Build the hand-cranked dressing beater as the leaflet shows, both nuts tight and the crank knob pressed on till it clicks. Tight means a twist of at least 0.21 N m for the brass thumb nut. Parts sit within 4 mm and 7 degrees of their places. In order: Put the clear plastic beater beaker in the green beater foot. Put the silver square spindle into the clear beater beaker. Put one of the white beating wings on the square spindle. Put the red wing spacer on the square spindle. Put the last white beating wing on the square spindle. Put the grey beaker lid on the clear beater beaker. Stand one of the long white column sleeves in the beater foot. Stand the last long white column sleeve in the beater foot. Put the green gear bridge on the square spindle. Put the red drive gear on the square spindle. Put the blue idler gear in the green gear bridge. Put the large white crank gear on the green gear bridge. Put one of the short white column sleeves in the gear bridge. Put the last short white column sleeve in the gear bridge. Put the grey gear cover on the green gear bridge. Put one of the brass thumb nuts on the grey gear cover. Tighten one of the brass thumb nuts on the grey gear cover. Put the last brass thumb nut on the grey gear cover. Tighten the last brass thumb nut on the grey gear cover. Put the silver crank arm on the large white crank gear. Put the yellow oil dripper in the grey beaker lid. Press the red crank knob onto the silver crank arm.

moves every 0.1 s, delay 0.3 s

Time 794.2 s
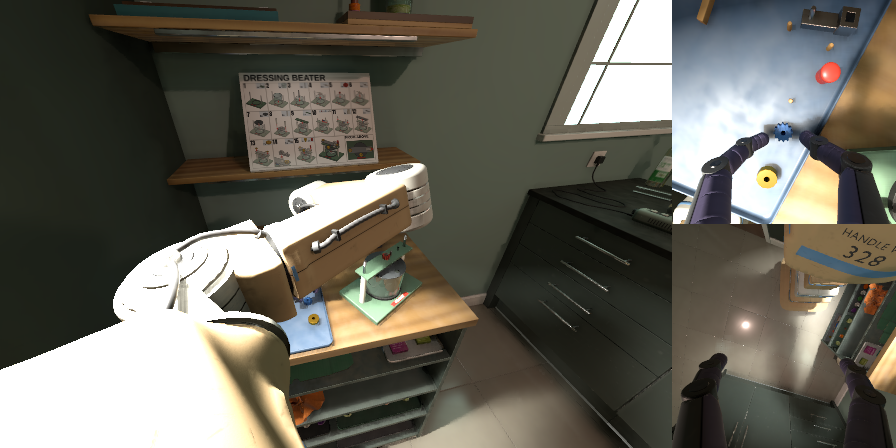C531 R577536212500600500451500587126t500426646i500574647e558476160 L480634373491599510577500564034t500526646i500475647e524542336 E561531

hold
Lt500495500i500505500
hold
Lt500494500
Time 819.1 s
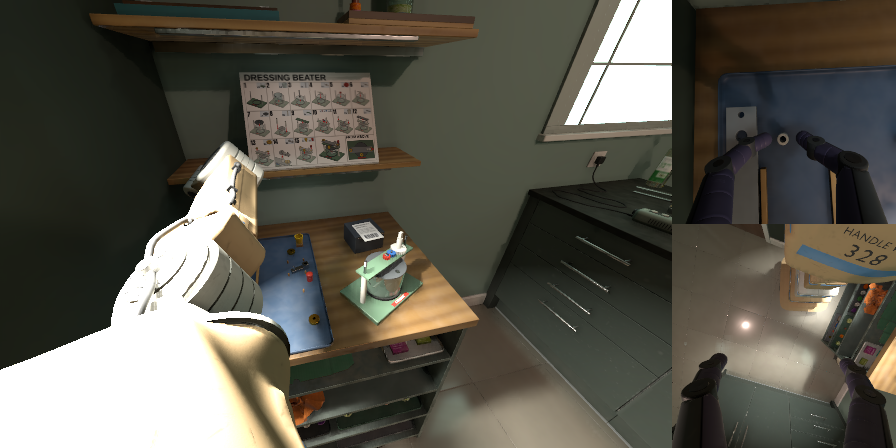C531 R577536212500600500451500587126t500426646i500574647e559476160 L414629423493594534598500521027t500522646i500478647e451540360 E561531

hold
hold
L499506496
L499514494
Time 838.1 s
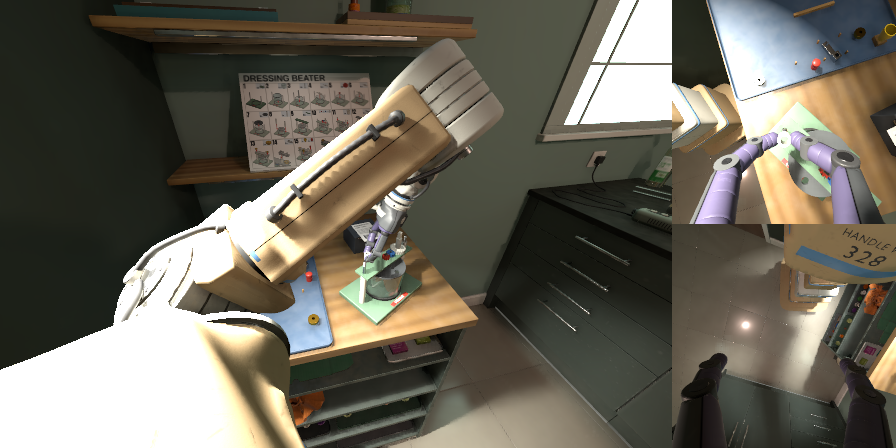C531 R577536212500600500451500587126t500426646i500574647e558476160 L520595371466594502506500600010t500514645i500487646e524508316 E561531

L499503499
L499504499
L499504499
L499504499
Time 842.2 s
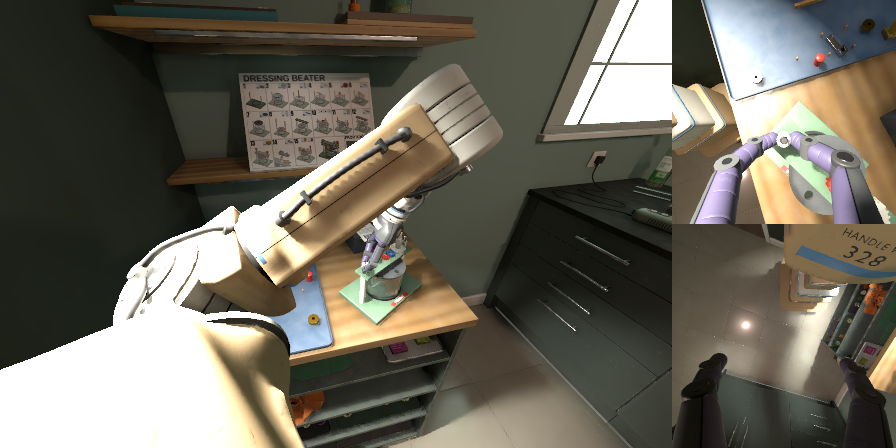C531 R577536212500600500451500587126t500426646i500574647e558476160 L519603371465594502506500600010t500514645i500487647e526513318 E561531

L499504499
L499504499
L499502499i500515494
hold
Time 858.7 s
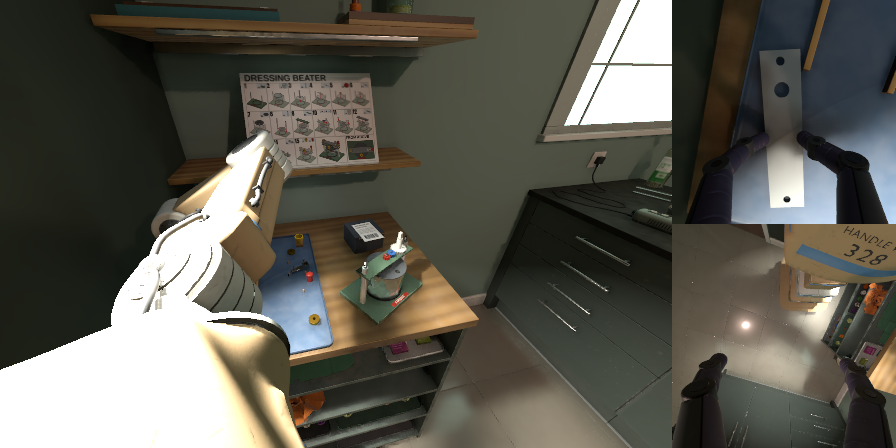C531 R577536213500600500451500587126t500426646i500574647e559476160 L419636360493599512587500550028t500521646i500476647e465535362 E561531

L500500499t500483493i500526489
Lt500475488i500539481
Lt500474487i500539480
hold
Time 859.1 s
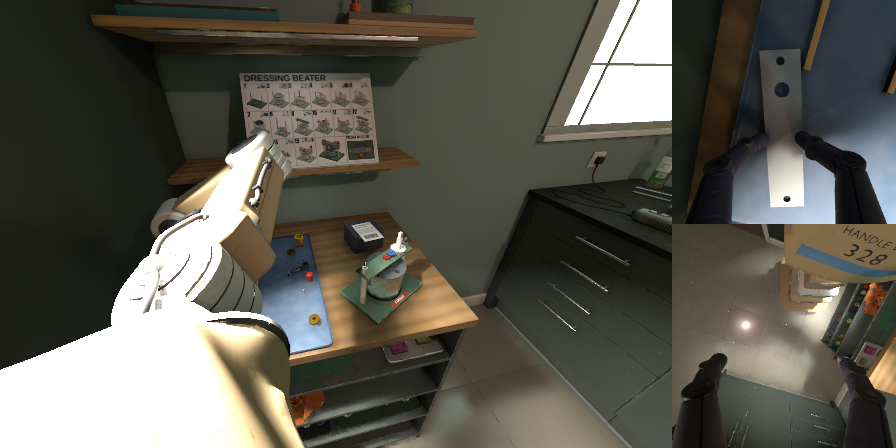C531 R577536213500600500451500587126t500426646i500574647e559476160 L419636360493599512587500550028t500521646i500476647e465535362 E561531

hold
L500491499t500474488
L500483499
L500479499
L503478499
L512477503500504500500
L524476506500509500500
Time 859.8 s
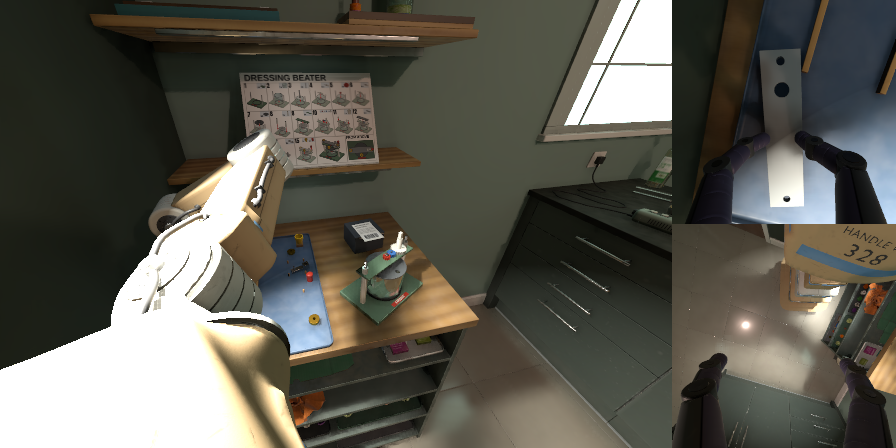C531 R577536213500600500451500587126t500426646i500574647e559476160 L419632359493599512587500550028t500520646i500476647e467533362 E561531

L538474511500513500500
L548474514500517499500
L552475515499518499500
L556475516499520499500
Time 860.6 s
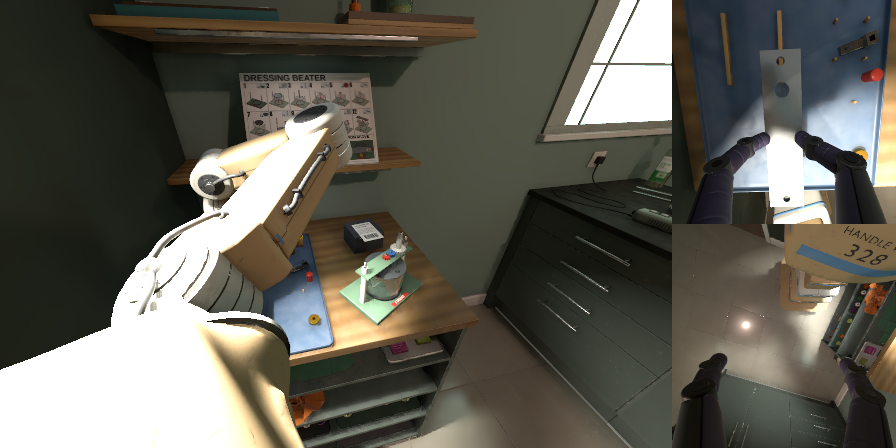C531 R577536212500600500451500587126t500426646i500574647e559476160 L450612369498599513599500514027t500520646i500476647e501520349 E561531

L555478516500520500500e523490473
L556477517500521500500
L556478516500521499500
L556479516500521499500e503487485
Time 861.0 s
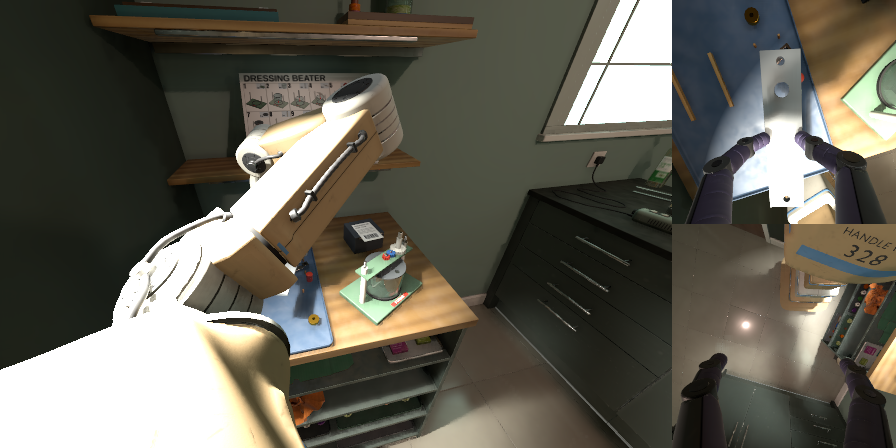C531 R577536213500600500451500587126t500426646i500574647e559476160 L475602377502599513599500484027t500520646i500476647e513512336 E561531

L556478517501521499500e498486490
L555478516501521498500e497493497
L553481515501520499500e495498504
L549484514501519499500
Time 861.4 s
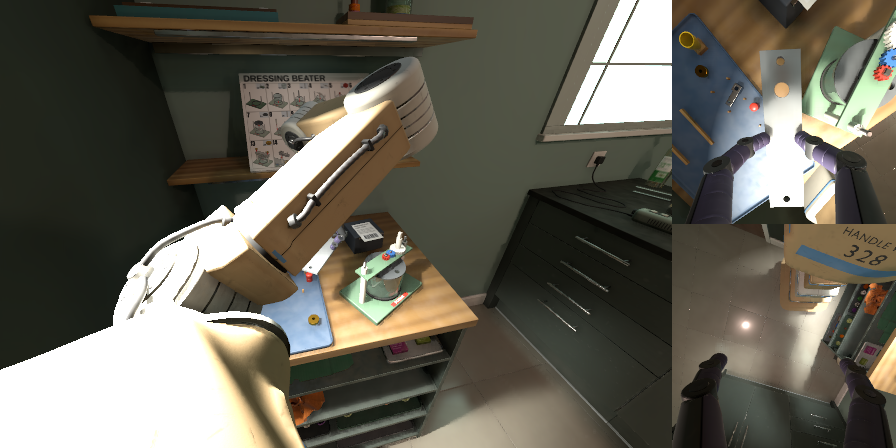C531 R577536213500600500451500587126t500426646i500574647e559476160 L500593385506599511588500453027t500520646i500476647e516507329 E561531

L538490511500514499500
L526496507500510498500
L511499503501505498500
L502499500
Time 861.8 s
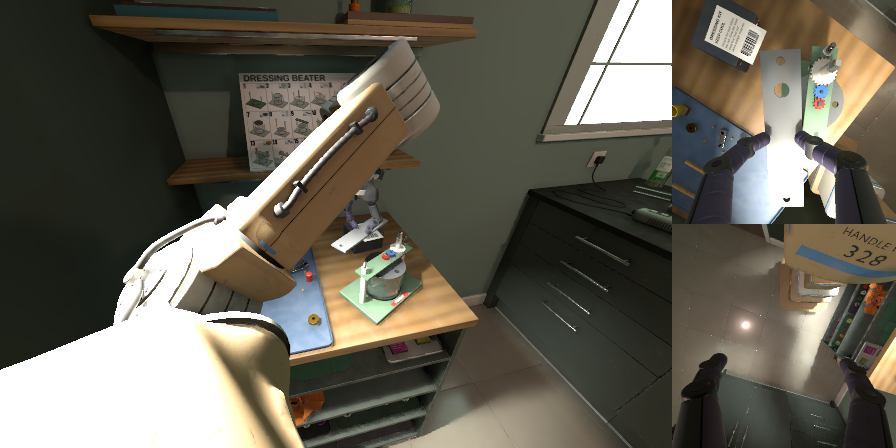C531 R577536213500600500451500587126t500426646i500574647e558476160 L523586392509599510571501430027t500520646i500476647e513507332 E561531

hold
hold
L504500494500500500500
L508501489
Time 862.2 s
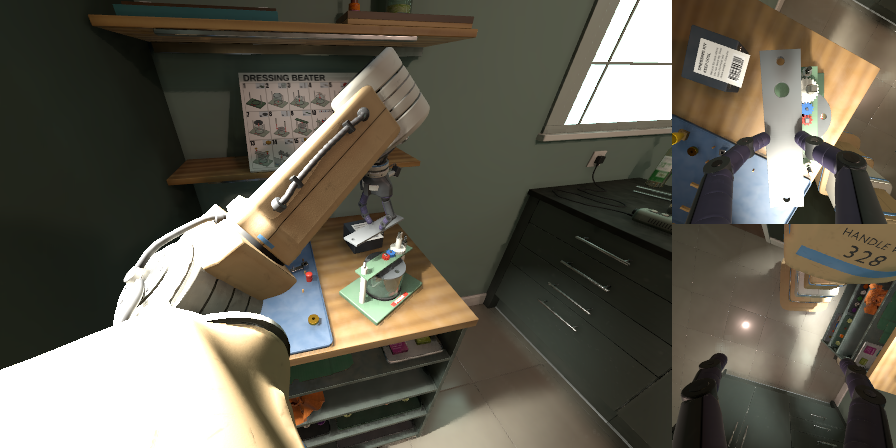C531 R577536212500600500451500587126t500426646i500574647e559476160 L528586393511599509566500425027t500520646i500476647e513508333 E561531

L511502485
L512502484
L511501486500501501500
L509501488
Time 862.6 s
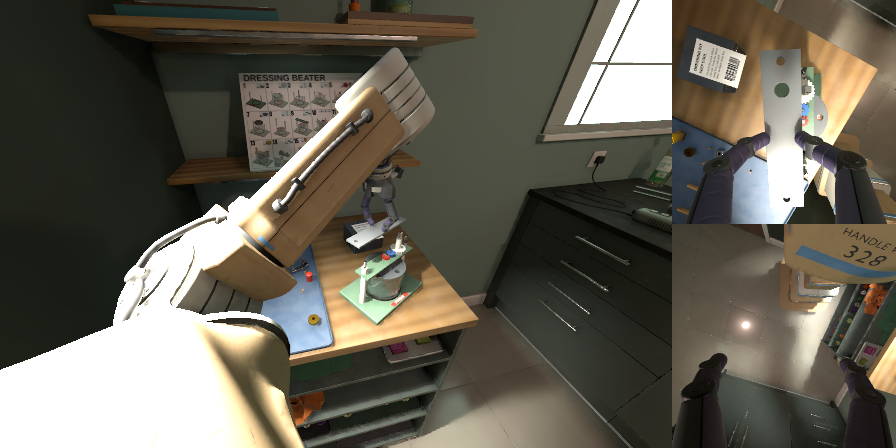C531 R577536212500600500451500587126t500426646i500574647e559476160 L530587391511599509566500425027t500520646i500476647e516508329 E561531

L505500492500500500500
hold
hold
hold
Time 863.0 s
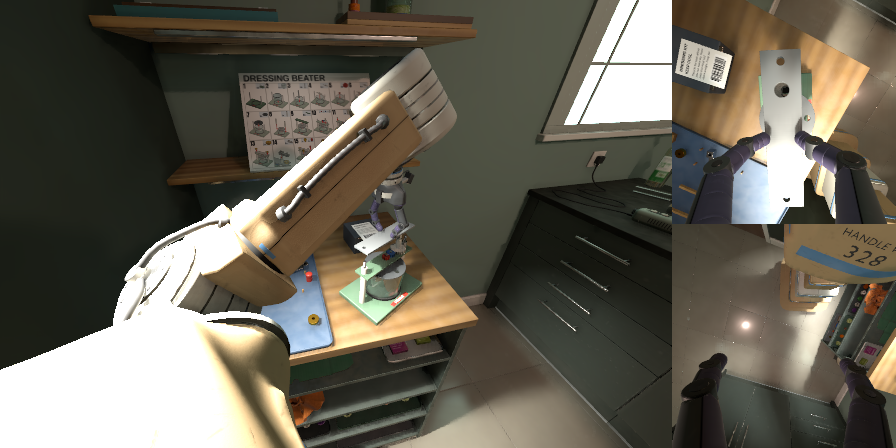C531 R577536212500600500451500587126t500426646i500574647e558476160 L535588386510599509566501425027t500520646i500476647e519509325 E561531

L499500499
L499502499
L499503499
L499503498
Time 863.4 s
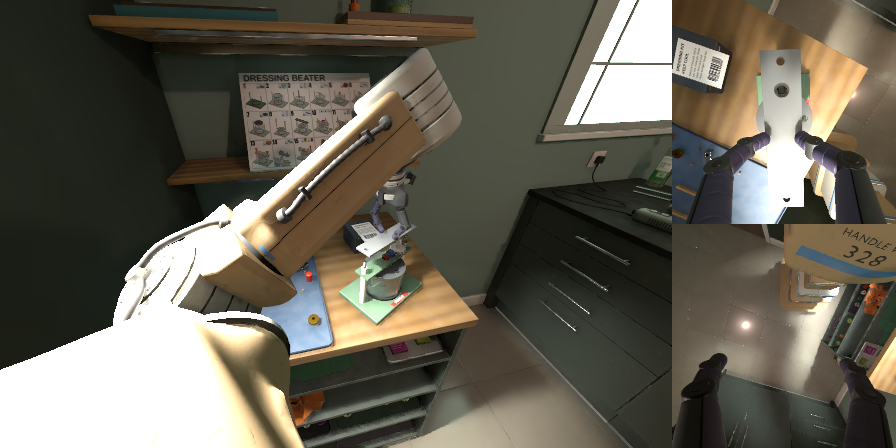C531 R577536212500600500451500587126t500426646i500574647e558476160 L535588385510599509566500425027t500520646i500476647e519509325 E561531

L499503498
L499503499
L499503499
L499504498
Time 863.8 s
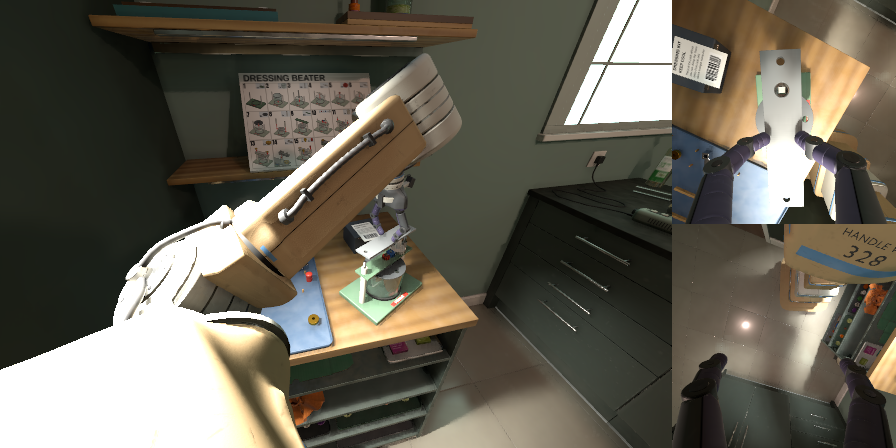C531 R577536212500600500451500587126t500426646i500574647e558476160 L535591385510599509566500425027t500520646i500476647e520510326 E561531

L499504498
L499504499
L500504499
L499504498
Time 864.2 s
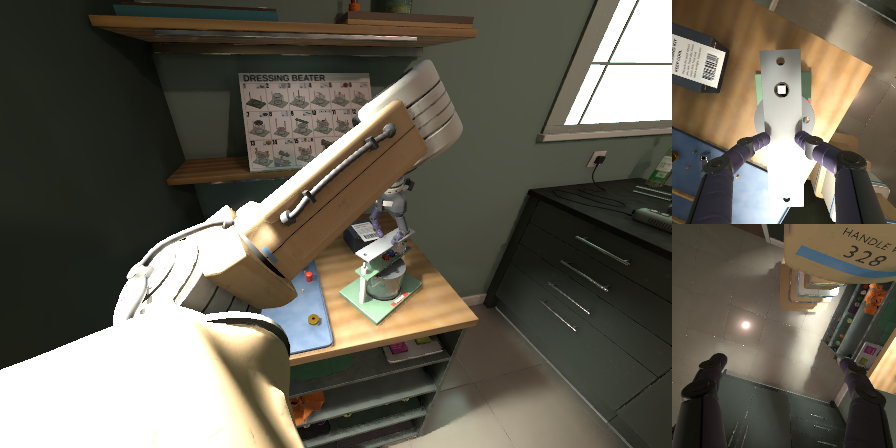C531 R577536212500600500451500587126t500426646i500574647e558476160 L535593385510599509566500425027t500520646i500476647e521511326 E561531

L499503498
L499503499
L500504499
L500504498
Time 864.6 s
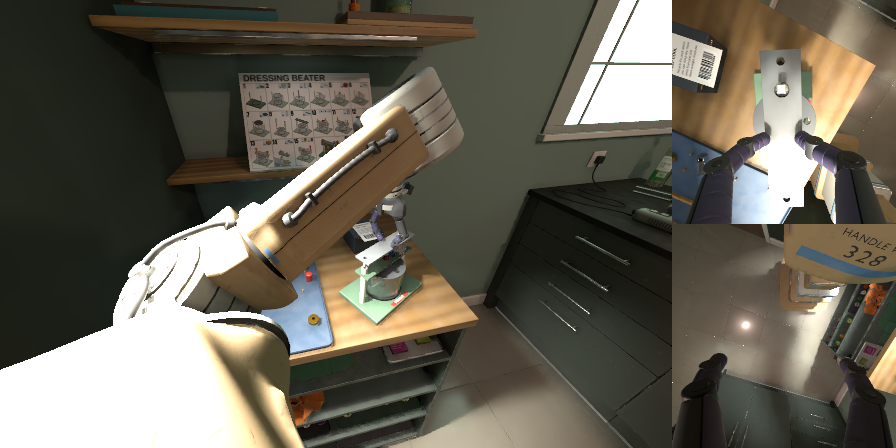C531 R577536212500600500451500587126t500426646i500574647e558476160 L535595385510599509566500425027t500520646i500476647e522513326 E561531

L499503498
L499503499
L499504499
L499504498
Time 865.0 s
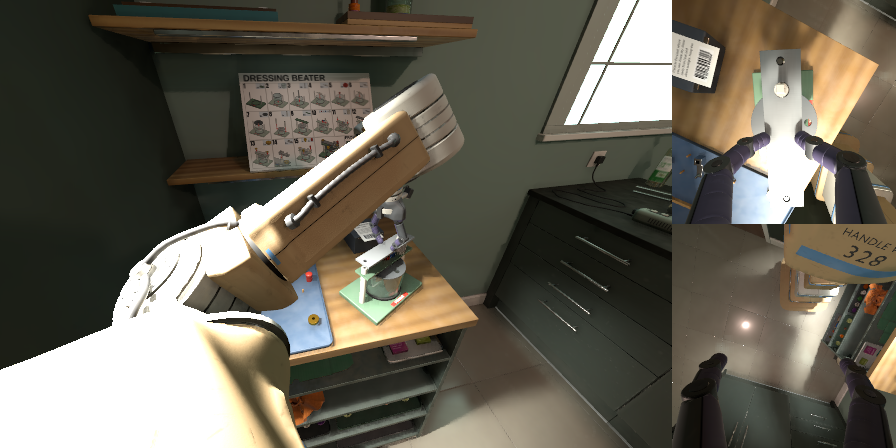C531 R577536212500600500451500587126t500426646i500574647e558476160 L535598385510599509566500425027t500520646i500476647e522514326 E561531

L499504498
L499504499
L499502499
hold
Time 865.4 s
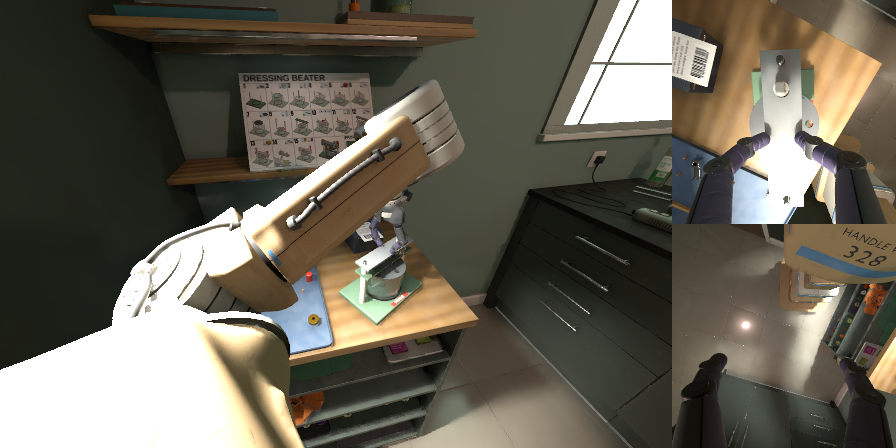C531 R577536212500600500451500587126t500426646i500574647e558476160 L535600385510599509566500425027t500520646i500476647e523516326 E561531

hold
Lt500477490i500536483
Lt500488495i500522492
Lt500502499i500504498
Lt500507500i500497500
Lt500507500i500496500
Li500494500
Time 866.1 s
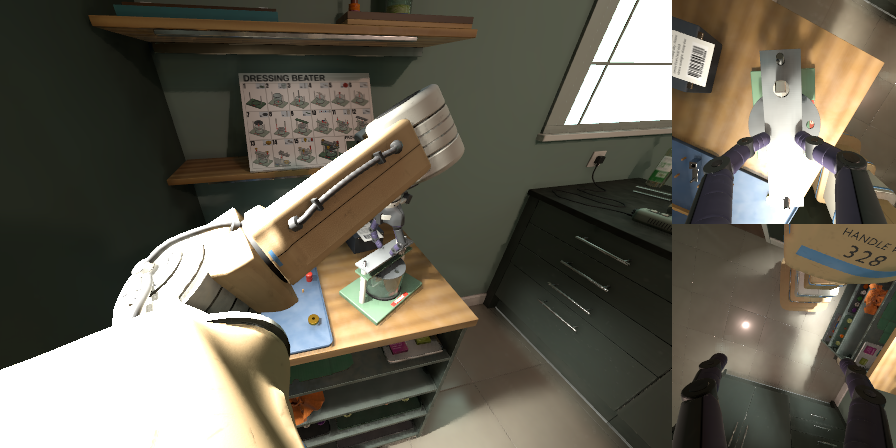C531 R577536212500600500451500587126t500426646i500574647e558476160 L535601385510599509566500425028t500521646i500477647e523516327 E561531

Li500497500
Li500499500
Lt500499500
hold
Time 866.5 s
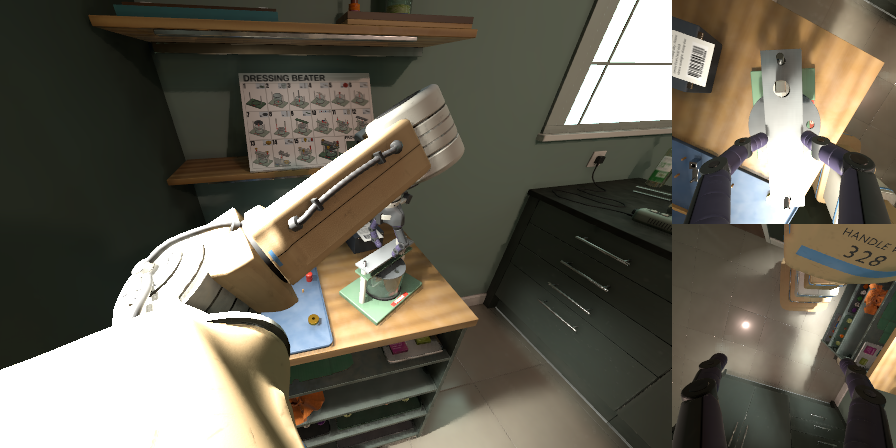C531 R577536212500600500451500587126t500426646i500574647e558476160 L535601385510599509566500425038t500527646i500472647e523516327 E561531

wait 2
L497494500500499500500
L492485502501498500500
L480484507501494499500t500502500i500499500
L466493514501488499500e486491512
L454501522501485498500e483497520
L450508525502484498500e482504524
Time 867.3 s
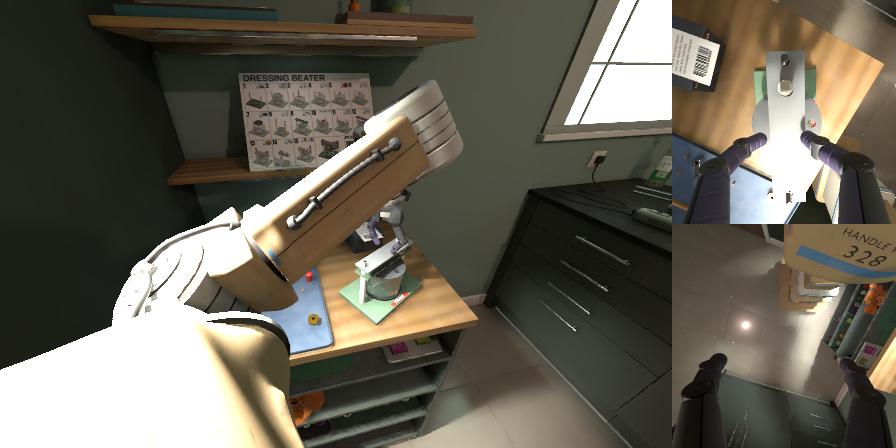C531 R577536212500600500451500587126t500426646i500574647e558476160 L533598387510599511568501427038t500527646i500472647e521514327 E561531

L448513527502483499500
L450515526502483499500
L450517527503483499500
L452519527503484499500
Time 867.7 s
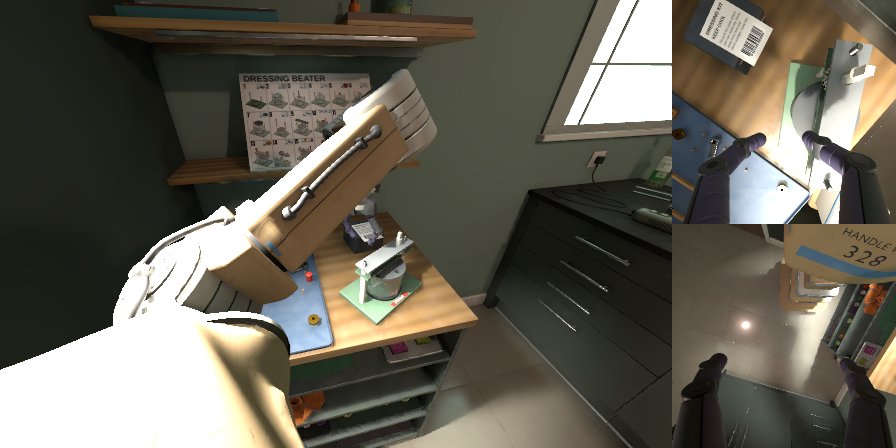C531 R577536212500600500451500587126t500426646i500574647e558476160 L513600397510598514583500444041t500529646i500472647e513514337 E561531

L452520527503484499500
L453521527503484500500
L454523527503484500500
L456524527504485500500
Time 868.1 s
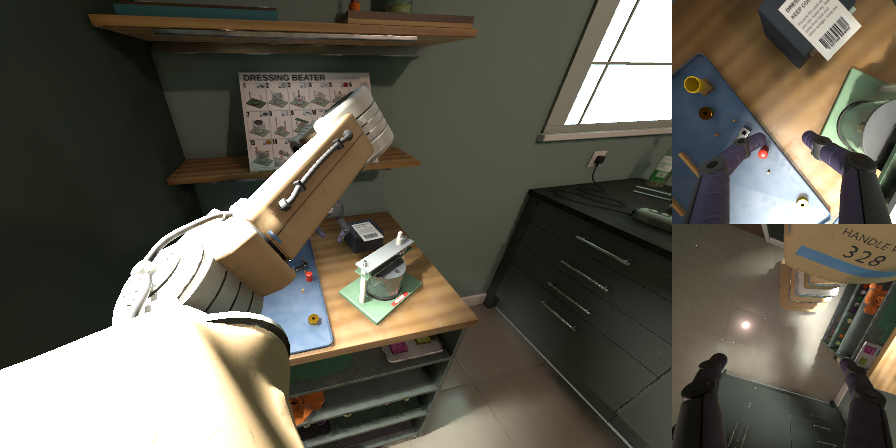C531 R577536212500600500451500587126t500426646i500574647e558476160 L492608409507598519594499466041t500529646i500472647e501520349 E561531

L458525526504486500500
L462525523504487500500
L470522518503490500500
L481518512503494500500
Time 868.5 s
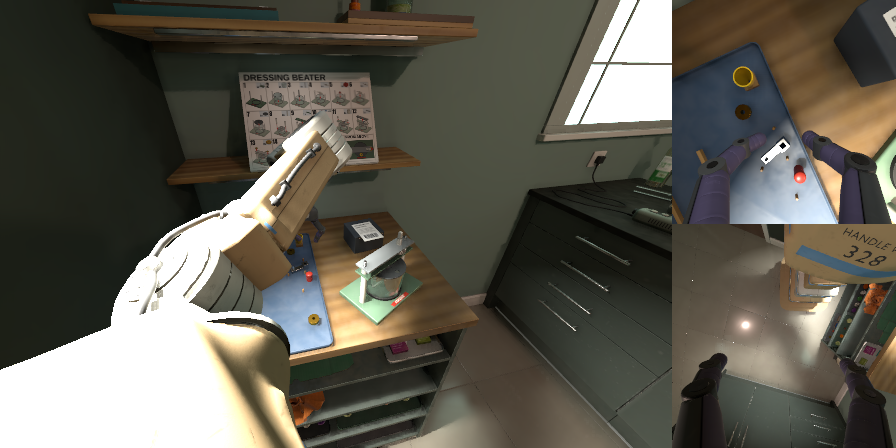C531 R577536212500600500451500587126t500426646i500574647e559476159 L472619422502597524599500489041t500529646i500472647e486531359 E561531

L490511506502497500500
L496503502501498500500
hold
L500498498
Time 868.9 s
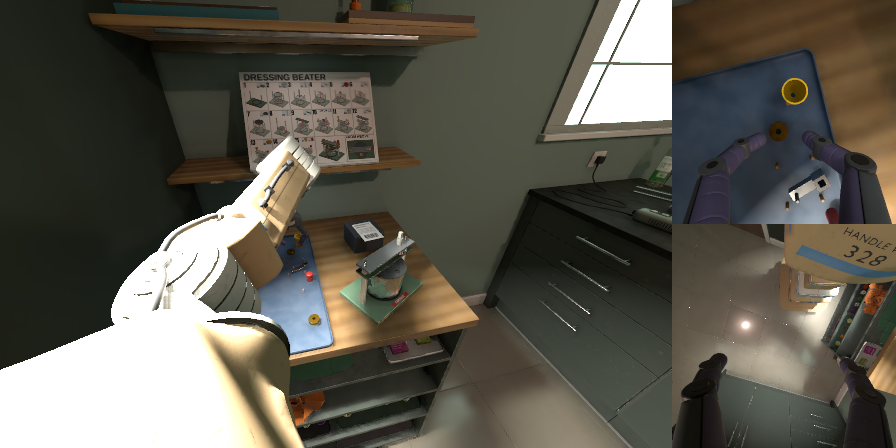C531 R577536212500600500451500587126t500426646i500574647e559476159 L460629430499596527600500502041t500529646i500472647e477539362 E561531

hold
hold
hold
L501498497
hold
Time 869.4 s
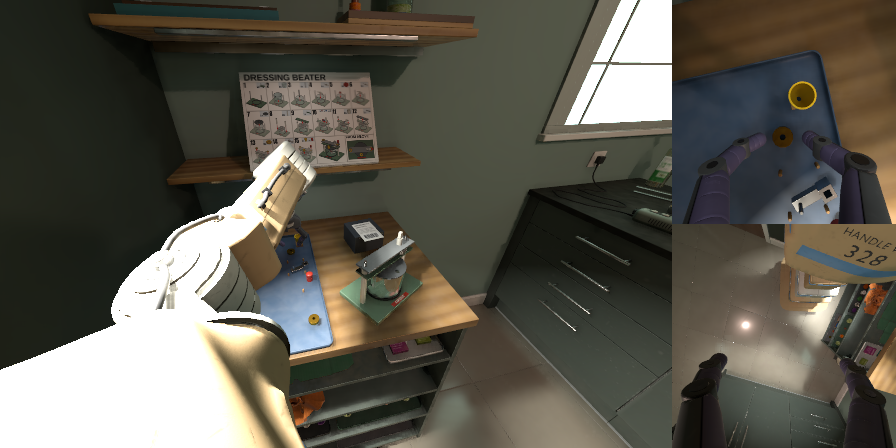C531 R577536212500600500451500587126t500426646i500574647e559476159 L460630430499596527600500504041t500529646i500472647e476540362 E561531

hold
hold
L498506498
L497513497
L498515497
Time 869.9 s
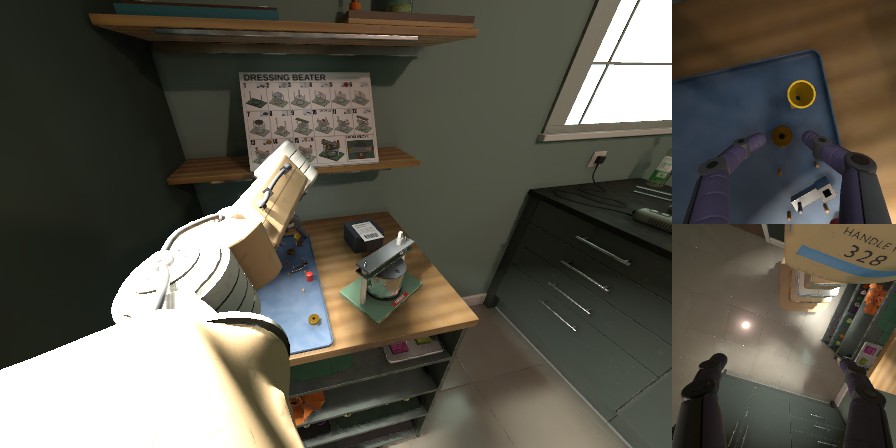C531 R577536212500600500451500587126t500426646i500574647e559476159 L460630430499596527600500504041t500529646i500472647e477540362 E561531

L499512498501500499500
L500506498
hold
hold
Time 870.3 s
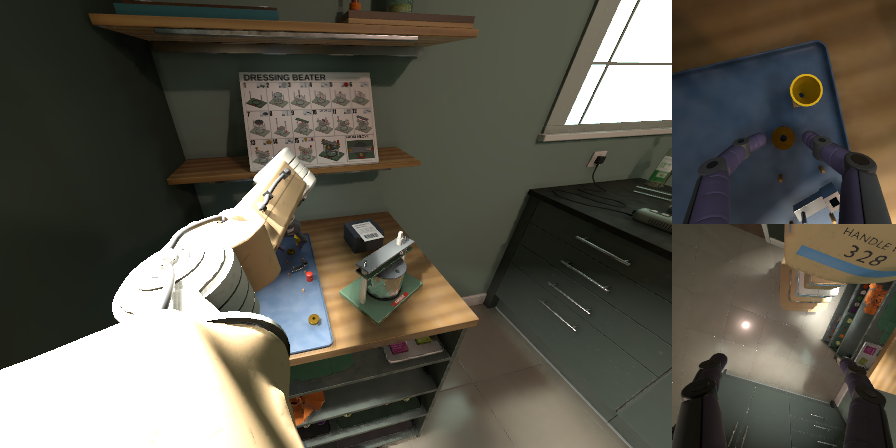C531 R577536212500600500451500587126t500426646i500574647e559476159 L459636430499596527600500503041t500529646i500472647e475544362 E561531

Lt500496500i500505500
hold
Lt500496500i500505500
Lt500496500i500505500
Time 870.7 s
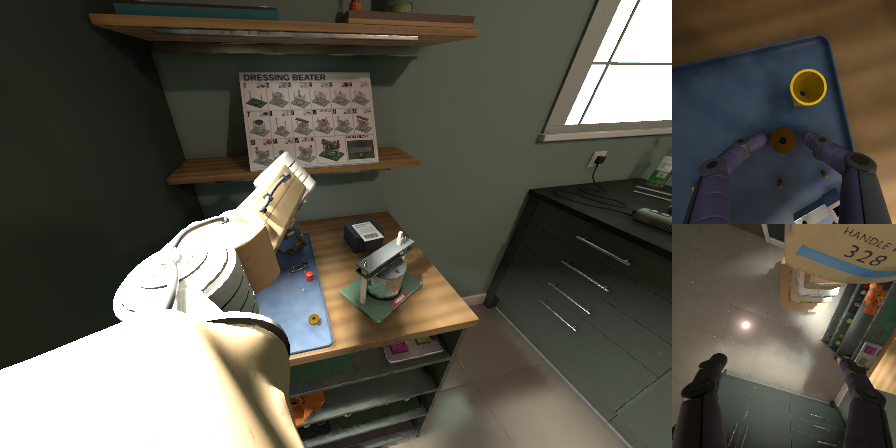C531 R577536212500600500451500587126t500426646i500574647e559476159 L460637429499596528600500503039t500528646i500472647e476545362 E561531

Lt500496500i500505500
Lt500496500i500505500
Lt500496500i500499500
Lt500498499i500505498
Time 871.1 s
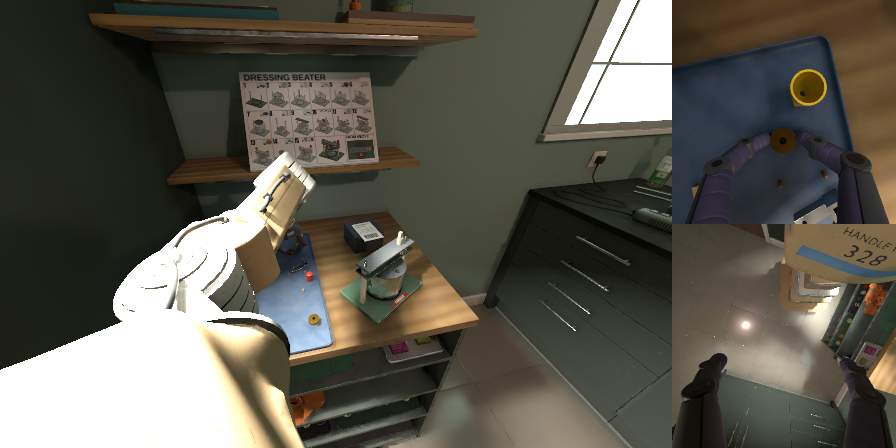C531 R577536212500600500451500587126t500426646i500574647e559476159 L460637430499596528600500503028t500523646i500478647e476545362 E561531

Lt500493497i500513495
Lt500489496i500521493
L499498498t500488496i500519493
hold
Lt500487496
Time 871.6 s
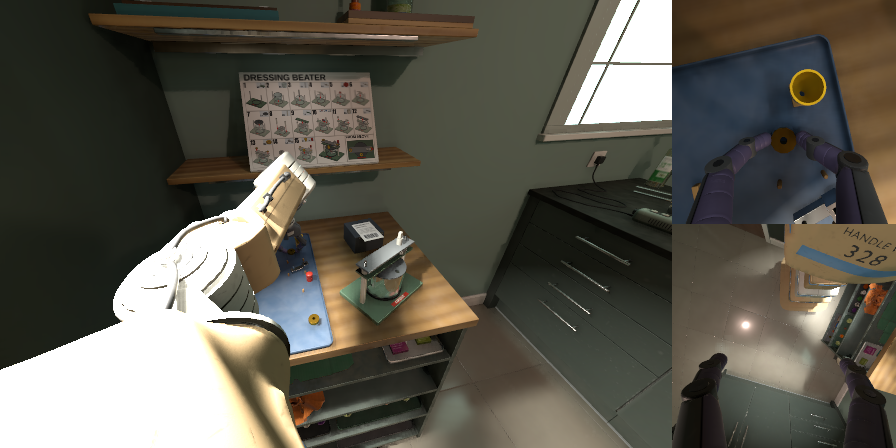C531 R577536212500600500451500587126t500426646i500574647e559476159 L460637429499596528600500503025t500521645i500480646e476545362 E561531

hold
hold
L500488493e506487500
L501478487
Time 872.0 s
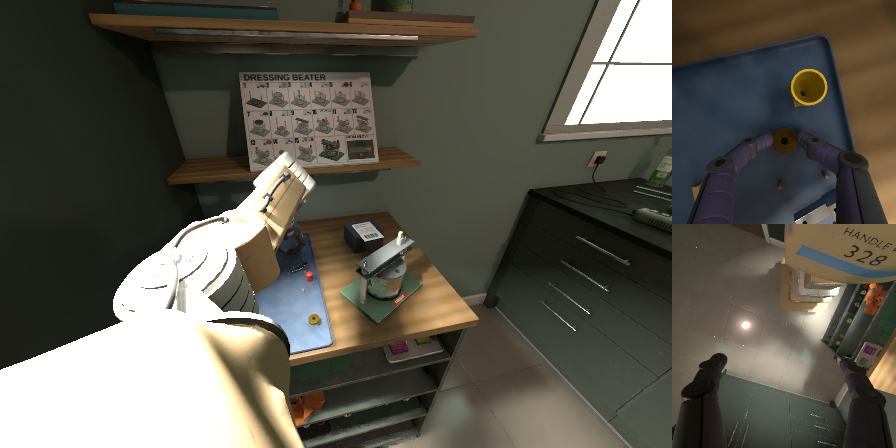C531 R577536212500600500451500587126t500426646i500574647e559476159 L459637429499596528600500503024t500521646i500481646e476545362 E561531

L501477481
L500483479
L500490486
hold
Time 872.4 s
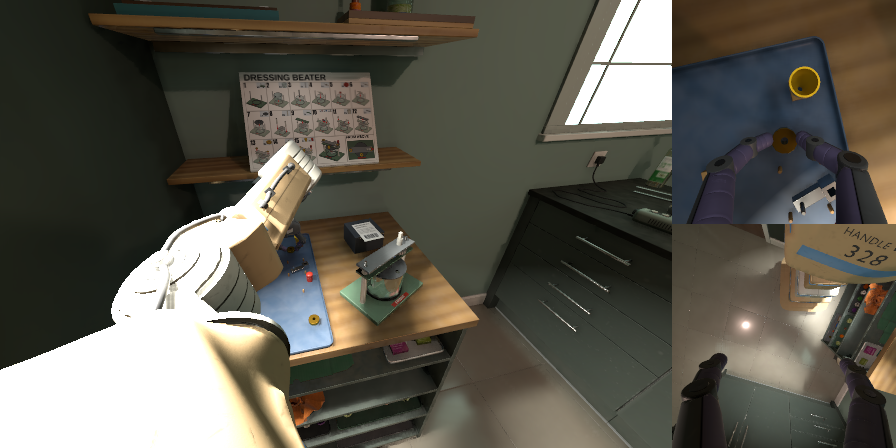C531 R577536212500600500451500587126t500426646i500574647e559476159 L460631425500596528600499503024t500521646i500481646e481537361 E561531

hold
hold
hold
B505497500
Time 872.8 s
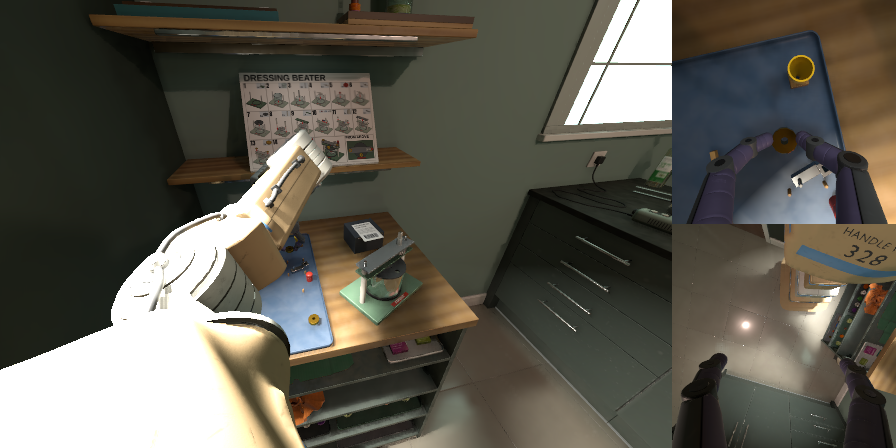C531 R577536212500600500451500587126t500426646i500574647e559476160 L460629422499596528600500503024t500521646i500481646e484535360 E561531

B514492500
B523486500
L503498499500500501500 B531482500
B536479501
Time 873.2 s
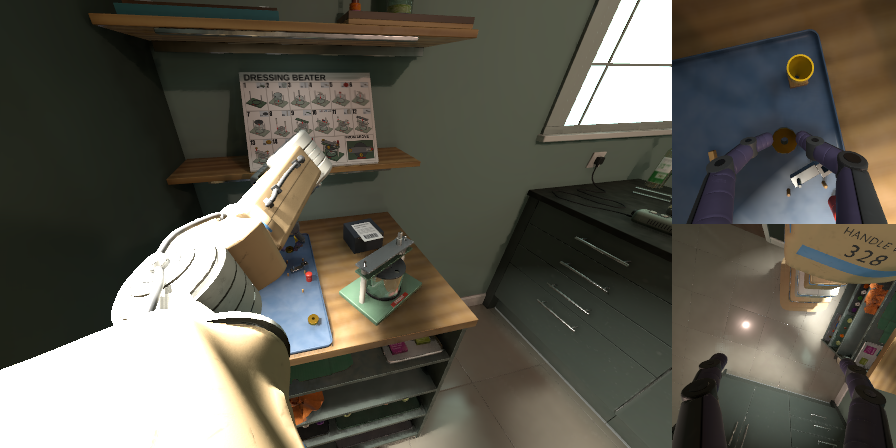C531 R577536212500600500451500587126t500426646i500574647e561476159 L461629422500596528600499503024t500521646i500481646e486534360 E561531

B540477501
L498498498 B541476500
B539477500
B533481500
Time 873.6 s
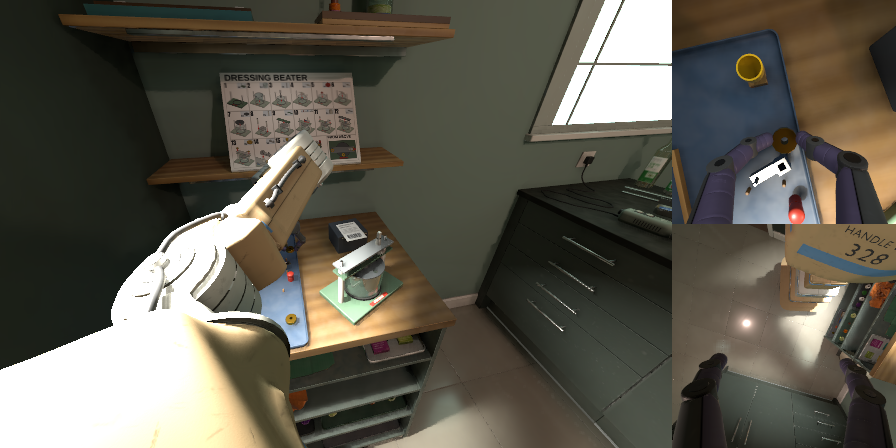C531 R577536212500600500451500587126t500426646i500574647e559476160 L460629422499596528600500504024t500521646i500481646e484535360 E561531

B525485500
B516490500
B508496500
hold
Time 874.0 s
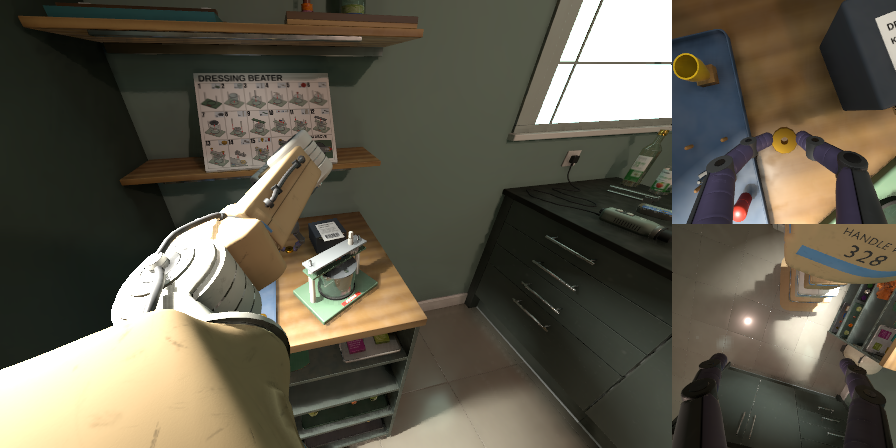C531 R576536212500600500451500587126t500426646i500574647e557476159 L459629422499596528600500504024t500521646i500481646e482535360 E561531

hold
hold
hold
hold
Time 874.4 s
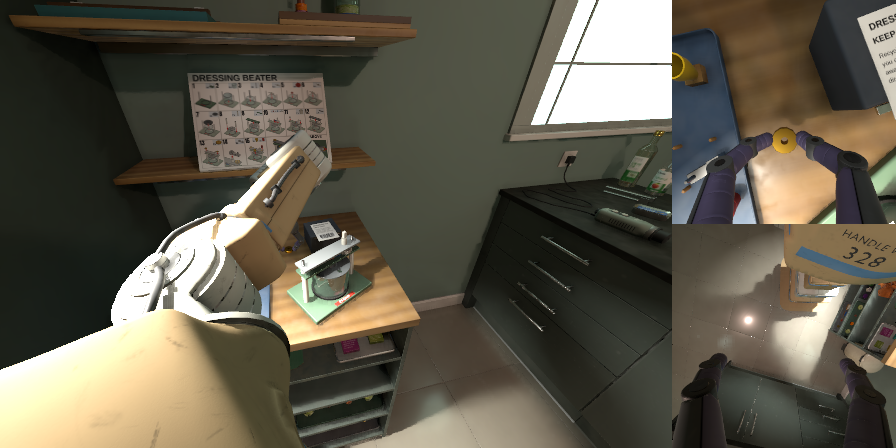C531 R576536212500600500451500587126t500426646i500574647e559476159 L459629422499596528600500504024t500521646i500481646e484535360 E561531

hold
hold
L505488498
L513477497
